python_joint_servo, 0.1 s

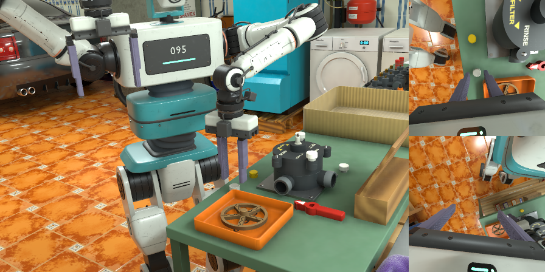R joints -9 132 45 121 -39 91 -128, 290 -234 308, 0 0 -100, 0 100 0, 128. L joints 105 16 -112 102 101 -70 24, 409 29 48, 0 0 -100, 84 54 0, 42. Torso joints 360. Camera 1325 -416 528, -87 35 -34, 40 91 -7
right.servo_j([-0.149, 2.296, 0.786, 2.118, -0.680, 1.586, -2.229])
right.gripper.move(0.128)
left.servo_j([1.831, 0.274, -1.955, 1.773, 1.764, -1.217, 0.418])
left.gripper.move(0.042)
torso.move(0.360)

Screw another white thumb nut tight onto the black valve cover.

right.servo_j([-0.150, 2.296, 0.786, 2.117, -0.680, 1.586, -2.230])
left.servo_j([1.813, 0.270, -1.965, 1.769, 1.747, -1.205, 0.419])
